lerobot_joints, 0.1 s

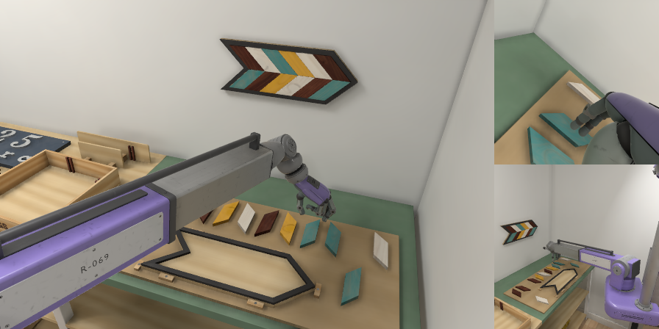R joints 36 82 299 -36 -72 79, 661 -562 89, 1 1 -100, -28 -96 -2, 50, tips 15 15 122, 24 80 123, 7 80 123, -8 31 78, -18 33 70. Torso joints 697. Base. Camera -190 -374 775, 85 1 -53, 2 -100 2
{"j1.pos": 36.0, "j2.pos": 82.2, "j3.pos": 298.7, "j4.pos": -35.6, "j5.pos": -71.7, "j6.pos": 78.6, "grip.pos": 54, "thumb_x.pos": 15.2, "thumb_y.pos": 14.9, "thumb_z.pos": 122.2, "index_x.pos": 23.5, "index_y.pos": 80.1, "index_z.pos": 122.9, "middle_x.pos": 6.6, "middle_y.pos": 80.2, "middle_z.pos": 122.8, "ring_x.pos": -8.4, "ring_y.pos": 31.3, "ring_z.pos": 78.5, "little_x.pos": -18.3, "little_y.pos": 32.6, "little_z.pos": 70.3, "t1.pos": 697.2, "forward.pos": 0.0, "left.pos": 0.0, "turn_left.pos": 0.0}

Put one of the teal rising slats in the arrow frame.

{"j1.pos": 35.8, "j2.pos": 81.8, "j3.pos": 303.5, "j4.pos": -36.3, "j5.pos": -72.0, "j6.pos": 79.3, "grip.pos": 54, "thumb_x.pos": 15.3, "thumb_y.pos": 14.7, "thumb_z.pos": 122.2, "index_x.pos": 24.2, "index_y.pos": 80.3, "index_z.pos": 122.9, "middle_x.pos": 6.6, "middle_y.pos": 80.4, "middle_z.pos": 123.0, "ring_x.pos": -8.4, "ring_y.pos": 31.3, "ring_z.pos": 77.8, "little_x.pos": -18.0, "little_y.pos": 32.8, "little_z.pos": 70.6, "t1.pos": 697.2, "forward.pos": 0.0, "left.pos": 0.1, "turn_left.pos": 0.0}
